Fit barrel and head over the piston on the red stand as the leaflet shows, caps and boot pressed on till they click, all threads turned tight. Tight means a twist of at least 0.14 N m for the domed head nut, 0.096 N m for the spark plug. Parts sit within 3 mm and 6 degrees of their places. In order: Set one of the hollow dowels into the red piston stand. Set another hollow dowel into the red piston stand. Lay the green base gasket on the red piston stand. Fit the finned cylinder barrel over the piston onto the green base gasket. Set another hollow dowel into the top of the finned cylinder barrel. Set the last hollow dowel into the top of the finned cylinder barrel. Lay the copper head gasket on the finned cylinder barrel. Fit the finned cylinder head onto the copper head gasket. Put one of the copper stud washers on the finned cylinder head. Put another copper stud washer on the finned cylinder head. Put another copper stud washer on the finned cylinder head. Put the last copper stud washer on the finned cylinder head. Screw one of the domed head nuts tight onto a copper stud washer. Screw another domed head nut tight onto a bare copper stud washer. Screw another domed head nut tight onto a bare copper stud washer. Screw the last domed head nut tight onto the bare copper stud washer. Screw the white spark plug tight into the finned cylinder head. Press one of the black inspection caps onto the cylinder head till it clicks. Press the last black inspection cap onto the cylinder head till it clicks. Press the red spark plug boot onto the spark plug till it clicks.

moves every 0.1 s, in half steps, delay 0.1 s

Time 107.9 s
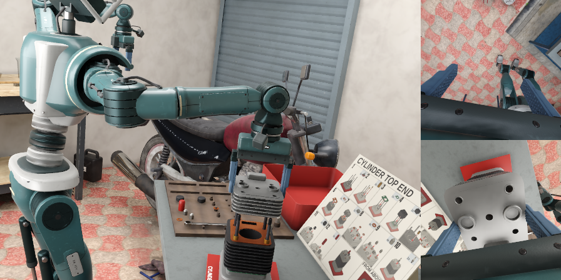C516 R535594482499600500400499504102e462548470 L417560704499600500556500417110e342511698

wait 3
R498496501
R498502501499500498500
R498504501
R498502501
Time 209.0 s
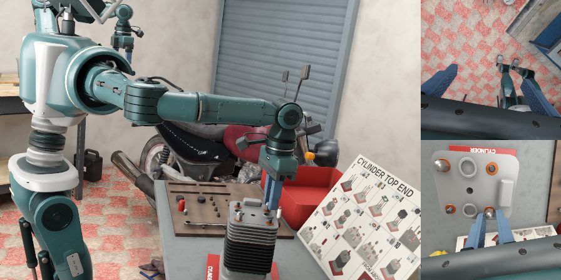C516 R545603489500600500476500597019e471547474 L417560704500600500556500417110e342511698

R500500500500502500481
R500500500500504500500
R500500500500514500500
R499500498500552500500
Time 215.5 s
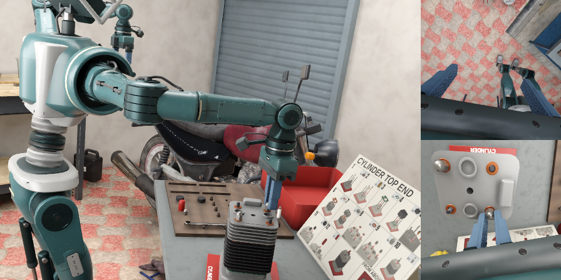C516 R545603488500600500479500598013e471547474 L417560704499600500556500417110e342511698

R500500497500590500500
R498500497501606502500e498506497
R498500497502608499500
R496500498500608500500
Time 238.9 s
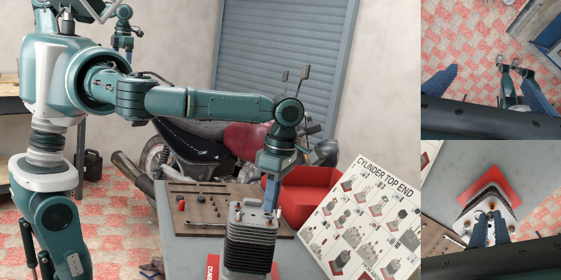C516 R543598472500600501453501412012e467545472 L417560704500600500556500417110e342511698

hold
hold
hold
R500504500500498500500
R497508500500496500500
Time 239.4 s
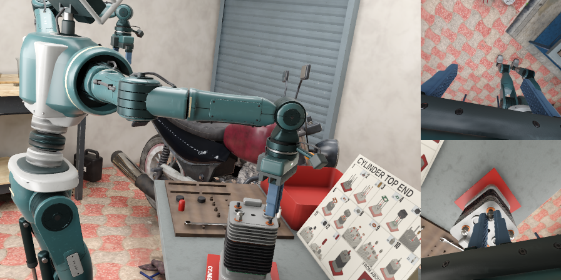C516 R543599471500600500454500411012e468545473 L417560704500600500556500417110e342511698

R497512500500496500500
R500512500
R500510500
R500508500
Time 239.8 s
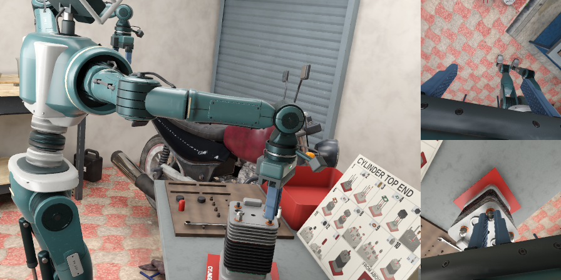C516 R543602471500600501456500410012e468545472 L417560704500600500556500417110e342511698

hold
R500504497
hold
hold
R500504497500548500500
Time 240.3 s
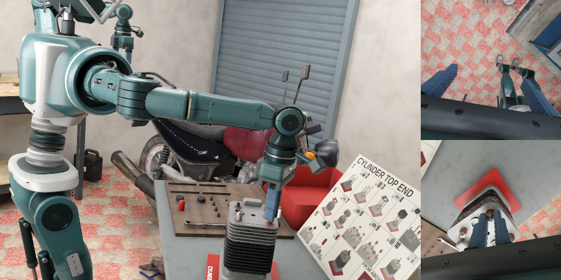C516 R543602471500600501456500410012e468545472 L416561704500600500556500417110e342511698

R500504497500598500500
R500504497500616500500e499504498
R500504497500616500500
R500504497500616500500
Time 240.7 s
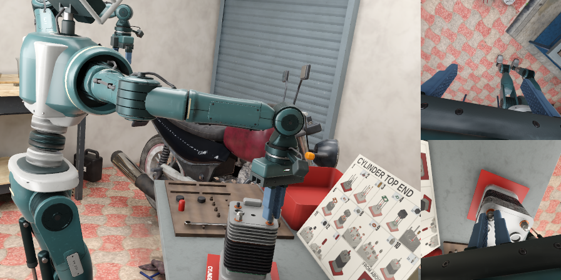C516 R543602471500600500405500468012e468545472 L416560704500600500556500417110e342511698

R499504498500616500500
R499504498501618502500
R499504498501618502500
R499504498500616500500e499504498
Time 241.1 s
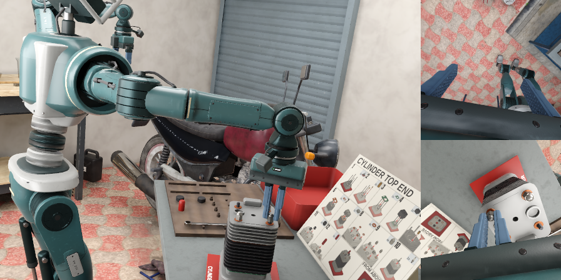C516 R543602471500600501409500542012e468545472 L417561704500600500556500417110e342511698

R499504498500616500500
R499504498501618502500
R499504498501616502500
R499504498501614502500
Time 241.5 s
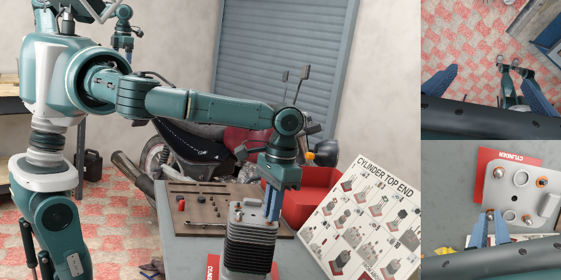C516 R543602471501600500485500599012e467544472 L417561704500600500556500417110e342511698

R499504498501616502500e500502500
R499504498500616503500
R499504498500616503500
R499504498501618502500
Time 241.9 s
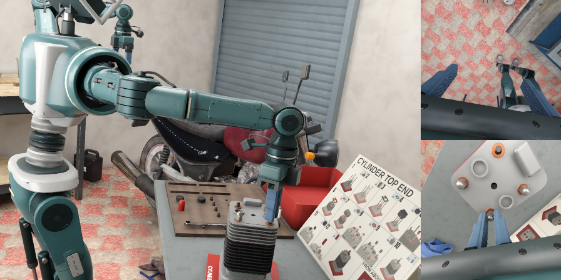C516 R543602471500600500566500575012e468544472 L417560704500600500556500417110e342511698

R499504498500616500500e499502498
R499504498500616500500
R500504500501618502500
R500504500501618502500
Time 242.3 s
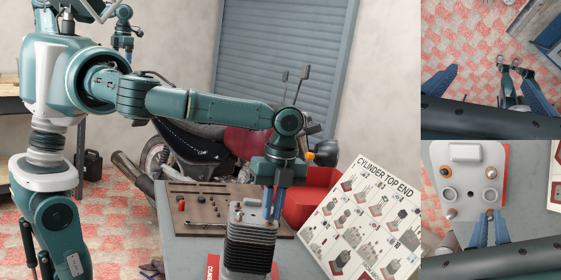C516 R543602471500600500600500498012e468544472 L417560704500600500556500417110e342511698

R500504500501616502500
R499504498501616502500e500502500
R500504500501608502500
R500504500500568500500
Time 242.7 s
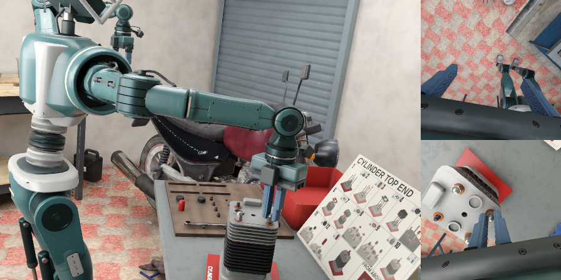C516 R543602471500600500565500424012e468544472 L417561704500600500556500417110e342511698

R500504500500524500500
hold
hold
R500500500
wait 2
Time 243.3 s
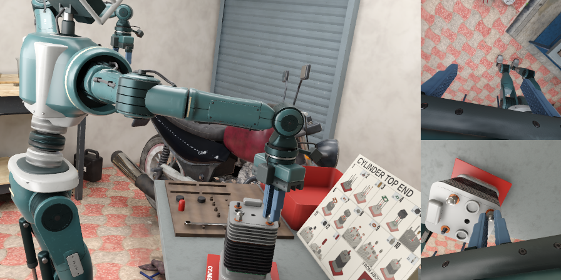C516 R543602471500600500556500417012e467544472 L417560704500600500556500417110e342511698

hold
R500502500500452500510
R500502500500404500508
R500502500500388500500
R500500500500386500500
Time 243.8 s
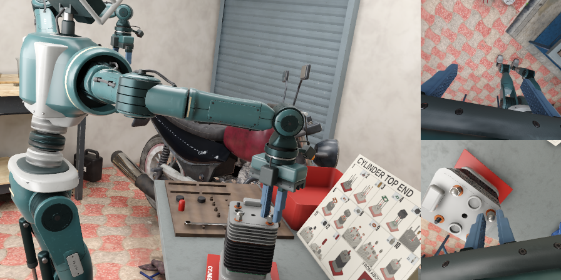C516 R543603471500600501587500451020e468544473 L417560704500600500556500417110e342511698

R500500500499386498500
R500500500499384498500e499506498
R500500500498384501500
R500500500500384500500
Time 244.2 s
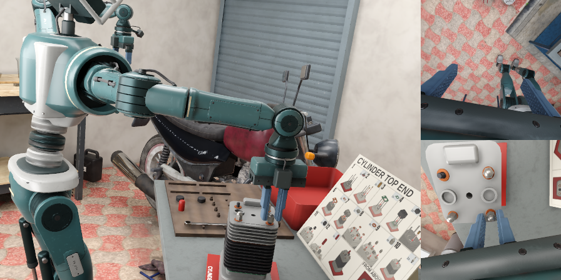C516 R543603471500600500594500535020e468544473 L417560704500600500556500417110e342511698

R500500500499384498500
R500500500499384498500
R500500500500386500500
R500500500500384500500e502508499
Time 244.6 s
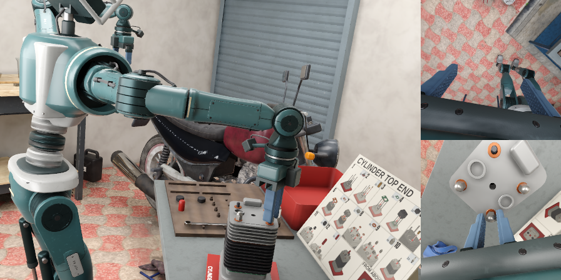C516 R543603471500600500533500594020e468544473 L417560704500600500556500417110e342511698

R500500500500384500500
R500500500500384500500
R500502500500384500500
R500500500499384498500
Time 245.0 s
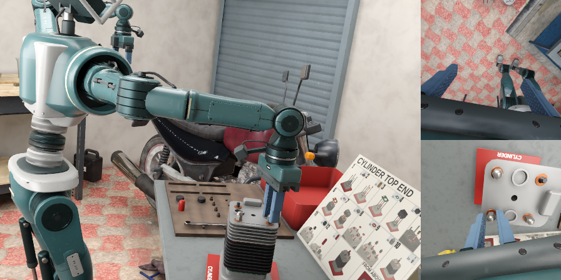C516 R543603471500600500449499586020e468544472 L417560704500600500556500417110e342511698

R502500499499386498500
R500500500500384500500
R500500500500386500500e500504500
R500500500500384500500
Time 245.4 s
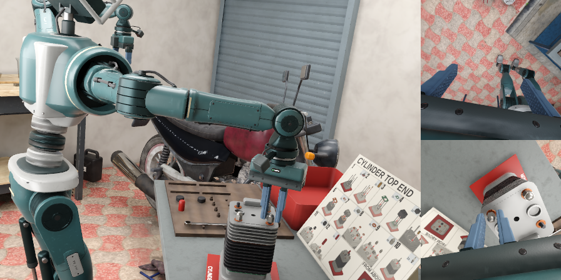C516 R543603471500600500401500517020e468544472 L417560704499600500556500417110e342511698

R500500500500384500500
R500500500500384500500
R500500500499384498500e499504498
R500500500499394498500
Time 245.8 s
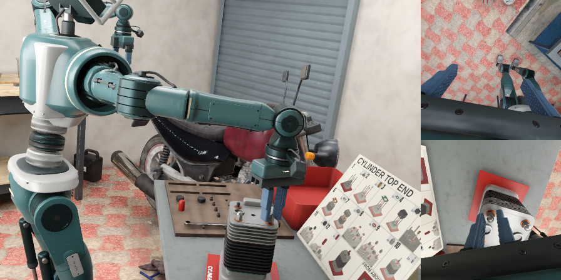C516 R543603471500600500424500435020e468545472 L417560704500600500556500417110e342511698

R500500500500434500500
R500500500500476500500
hold
hold
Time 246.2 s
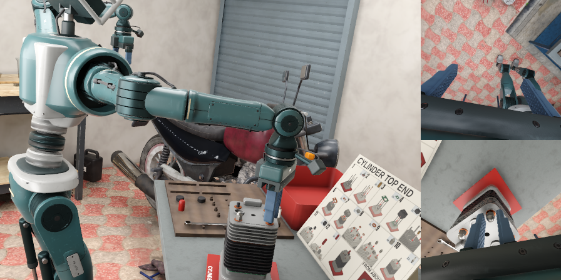C516 R543603471500600500456501410020e467545472 L417560704500600500556500417110e342511698

R500500500500504500480
R500500500500516500500
R500500500500554500500
R499500498501594502500
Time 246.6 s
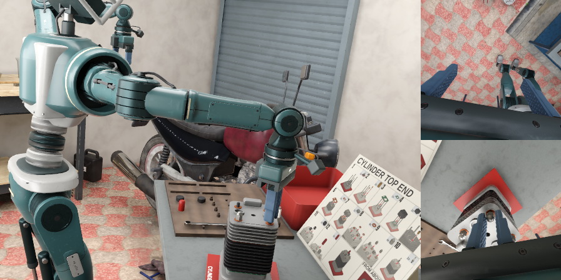C516 R543603471500600500452501412014e467545472 L417560704500600500556500417110e342511698

R499500498501610502500
R499500498500614500500e499502498
R499500498500616500500
R499500498501614502500
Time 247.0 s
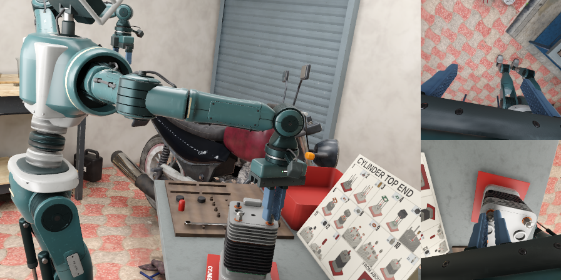C516 R543603471500600500402500482012e468545472 L417560704499600500556500417110e342511698

R499500498500614500500
R499500498500614500500
R499500498500614500500e502506499
R499500498501616502500
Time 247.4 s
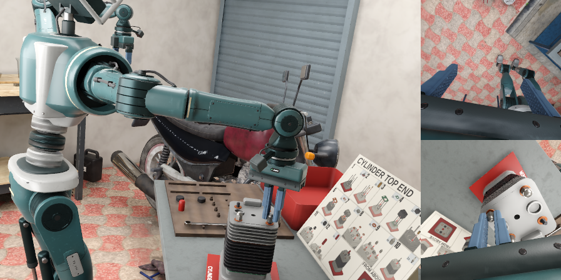C516 R543603471500600500422500563012e467544472 L417561704499600500556500417110e342511698

R499500498501616502500
R499500498500614500500
R499500498500614500500
R499500498501614502500
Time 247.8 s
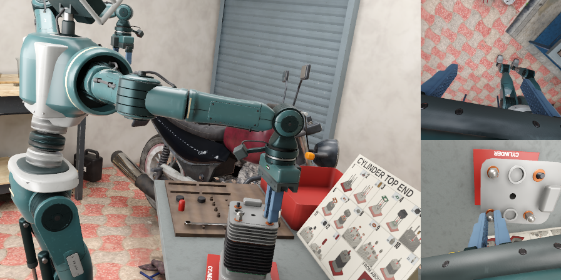C516 R543603471500600500498500600012e467544472 L417560704500600500556500417110e342511698

R499500498501614502500e503502500
R499500498500616500500
R499500498500616500500
R499500498501614502500
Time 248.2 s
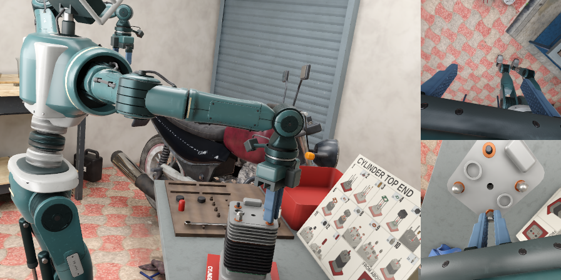C516 R543603471501600500575499566012e467544472 L417560704499600500556500417110e342511698

R499500498501614502500e503502500
R499500498501614502500
R499500498500614500500
R499500498500614500500
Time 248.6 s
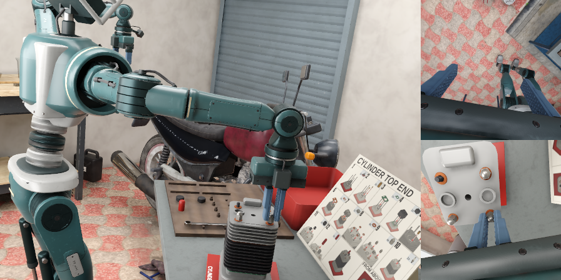C516 R543603471500600501599500487012e467543472 L417560704500600500556500417110e342511698

R499500498501616502500e503502500
R499500498501608502500
R499500498500566500500
R499500498500524500500
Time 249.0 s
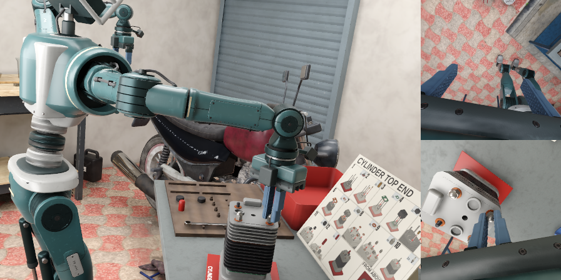C516 R543603471500600500560500420012e467543472 L417560704499600500556500417110e342511698

hold
hold
R499500498498450501510
R499500498498402501508
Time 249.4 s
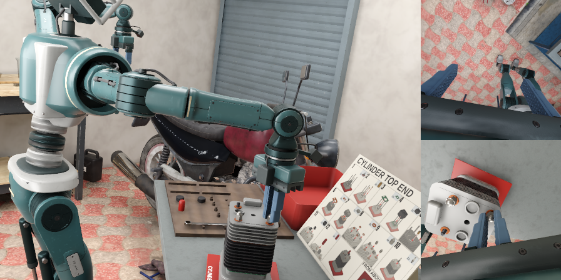C516 R543603471500600500559500420012e468543473 L417560704499600500556500417110e342511698

R500500500500386500500e502508499
R501500502500386500500
R501500502500386500500
R500500500500384500500
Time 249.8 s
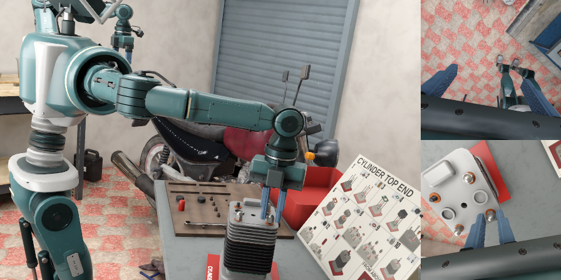C516 R543603471500600500600500492020e468544472 L417560704500600500556500417110e342511698

R501500502500384500500
R501500502499384498500
R500500500499384498500
R499500498500386500500e499508498
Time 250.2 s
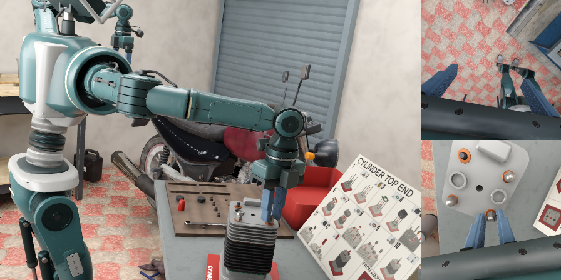C516 R543603471500600500570500572020e468543472 L417560704499600500556500417110e342511698

R500500500500386500500
R501500502500384500500
R500500500500384500500
R500500500500384500500
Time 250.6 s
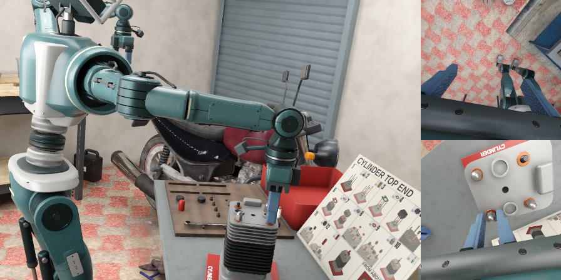C516 R543603471500600500490500600020e468544472 L417560704500600500556500417110e342511698

R500500500499386498500
R500500500499384498500
R500500500500384500500e500504500
R500500500500386500500
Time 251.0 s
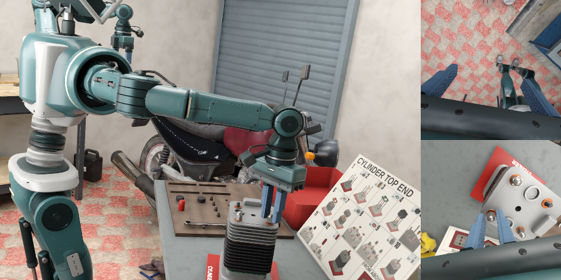C516 R543603471500600500417500556020e468544472 L417560704500600500556500417110e342511698

R500500500500386500500
R500500500500384500500
R500500500500384500500e500506500
R500500500499384498500
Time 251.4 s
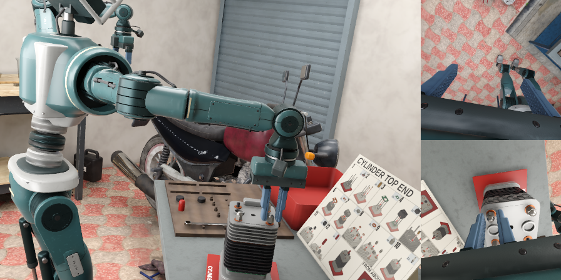C516 R543603471500600501404500473020e468545472 L417560704500600500556500417110e342511698

R500500500499386498500
R500500500498392501500
R500500500498432501500
R500500500500476500500
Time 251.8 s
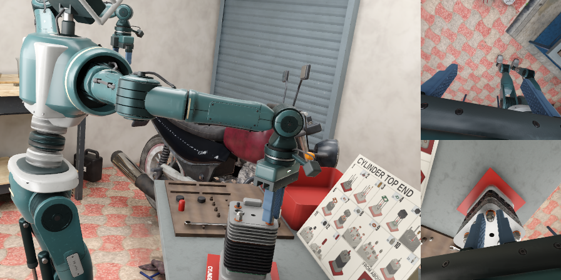C516 R543603471500600500453500412020e468545472 L417560704500600500556500417110e342511698

hold
hold
R500500500500504500480
R500500500500516500500
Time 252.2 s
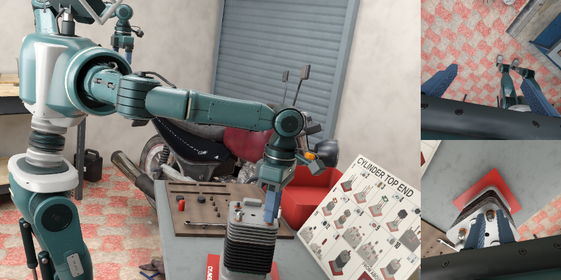C516 R543603471500600500456500410020e468545472 L417560704500600500556500417110e342511698

R500500500500554500500
R499500498500592500500e499504498
R499500498500610500500
R499500498500616500500
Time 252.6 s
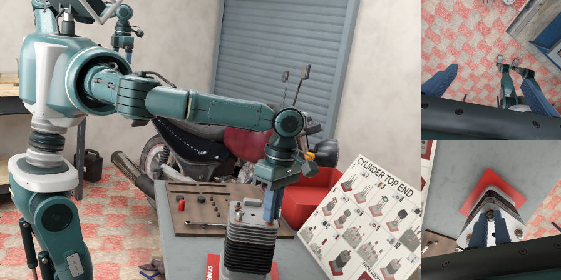C516 R543603471500600500419500442012e467545472 L417560704500600500556500417110e342511698

R499500498501614502500
R499500498501614502500
R499500498500614500500
R499500498500616500500e499504498
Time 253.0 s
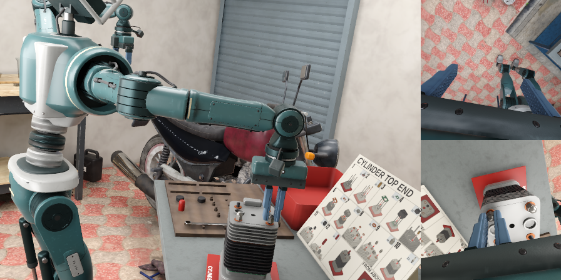C516 R543603471500600500403500524012e468544472 L417561704499600500556500417110e342511698

R499500498500616500500
R499500498500616500500
R499500498500616500500
R499500498500616500500
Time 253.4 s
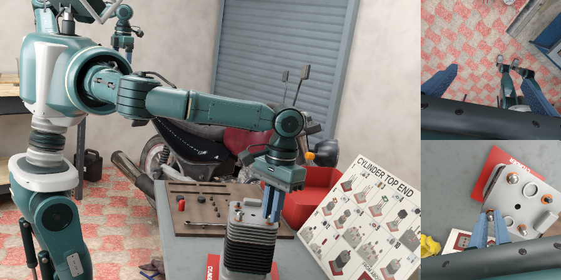C516 R543603471500600500456500590012e468544472 L417560704499600500556500417110e342511698

R499500498501614502500
R499500498501614502500e500506500
R499500498500616500500
R499500498500616500500
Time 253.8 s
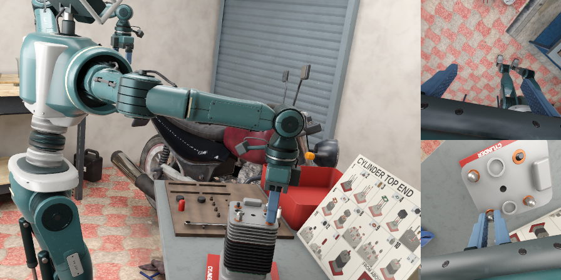C516 R543603471500600500539500592012e468544472 L417561704499600500556500417110e342511698

R499500498500616500500
R499500498501614502500
R499500498501614502500
R499500498500614500500e502504499
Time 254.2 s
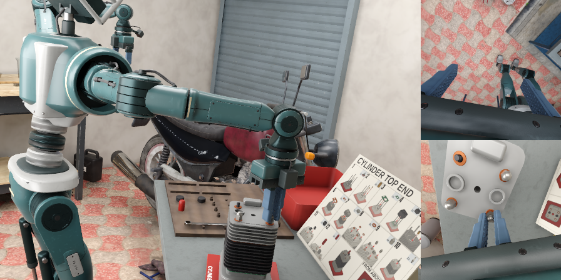C516 R543603471500600500596500530012e468543473 L417560704500600500556500417110e342511698

R499500498500616500500
R500500500500616500500
R500500500501614502500
R500500500501608502500
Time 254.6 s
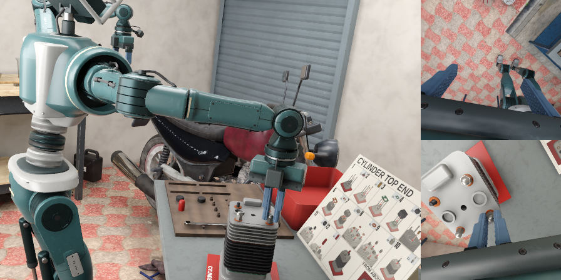C516 R543603471500600500584500446012e468544473 L417560704500600500556500417110e342511698

R499500498500566500500
R499500498500524500500
hold
hold
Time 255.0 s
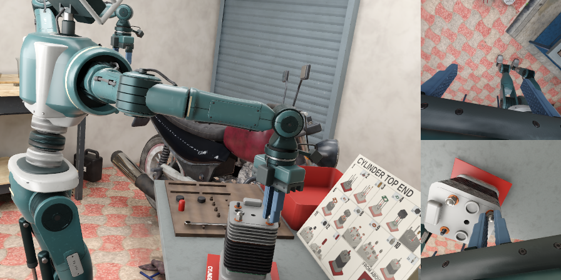C516 R543603471500600500556500417012e468543473 L417560704499600500556500417110e342511698

R500500500500450500510
R500500500500402500508e502510499
R500500500500388500500
R501500502500386500500
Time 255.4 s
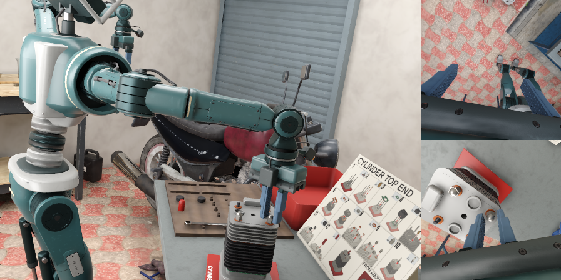C516 R543603471500600500587500451020e468544472 L417560704500600500556500417110e342511698

R500500500499384498500
R500500500499384498500
R500500500500384500500
R501500502500386500500
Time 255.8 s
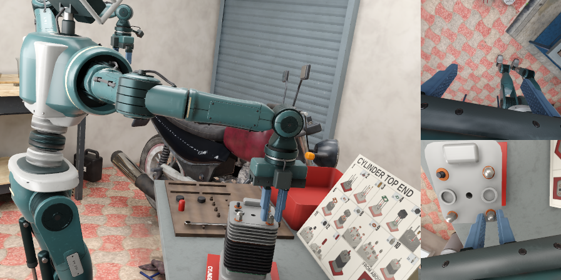C516 R543603471500600500594500535020e468544472 L417560704500600500556500417110e342511698

R501500502500384500500e500506500
R500500500499384498500
R500500500499386498500
R499500498500384500500
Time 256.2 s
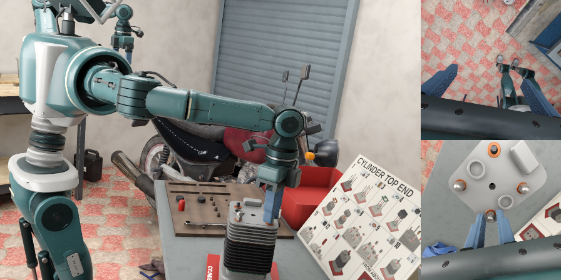C516 R543603471500600500533500594020e468544472 L417560704499600500556500417110e342511698

R500500500500384500500
R500500500500384500500
R500500500499384498500e499506498
R500500500499384498500
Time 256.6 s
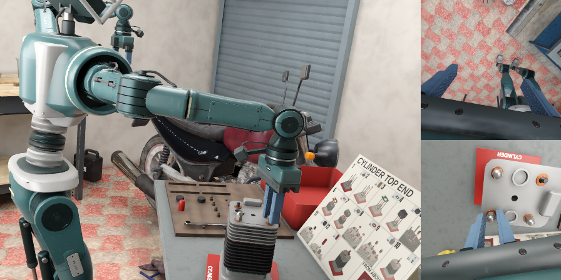C516 R543603471500600500449500586020e468544472 L417560704500600500556500417110e342511698

R500500500500386500500
R500500500500384500500
R500500500500386500500
R500500500499386498500
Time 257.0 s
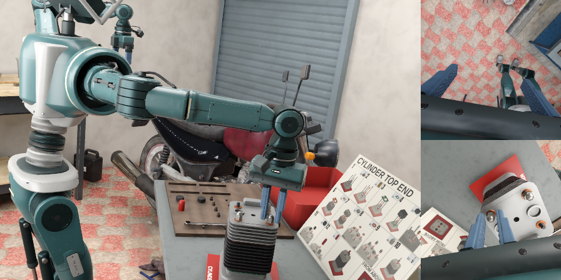C516 R543603471500600501401500516020e468544472 L417560704500600500556500417110e342511698

R500500500499384498500e499504498
R500500500500386500500
R500500500498386501500
R500500500498392501500
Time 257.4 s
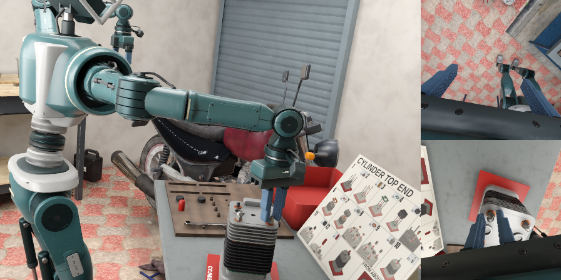C516 R543603471500600501424500435020e468545472 L417560704500600500556500417110e342511698

R500500500500432500500
R500500500500476500500
R500500500500496500500
hold
